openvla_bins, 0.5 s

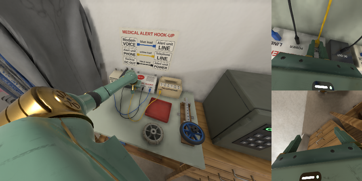R 451 530 363, 0 73 68, -69 -49 53, 110. L -1 -28 842, 14 31 94, -96 -21 21, 14. Base. Head 47 43. Camera 1411, 0 -73 -68

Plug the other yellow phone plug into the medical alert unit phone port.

128 128 128 128 128 128 255 128 128 128 128 128 128 0 128 128 128 128 128
